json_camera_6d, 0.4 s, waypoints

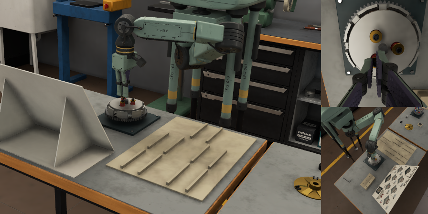R -134 -57 1573, -5 92 38, -52 30 -80, 5. Base. Camera 655, 5 -92 -38
{"arm": {"position": [-0.134, -0.057, 1.573], "rotation": [0.851, 0.244, -0.464, -0.522, 0.302, -0.798], "gripper": 0.005}, "base": [0.000, 0.000, 0.000]}

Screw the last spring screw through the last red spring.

{"arm": {"position": [-0.134, -0.053, 1.574], "rotation": [0.790, 0.276, -0.548, -0.611, 0.273, -0.743], "gripper": 0.000}, "base": [0.000, 0.000, 0.000]}
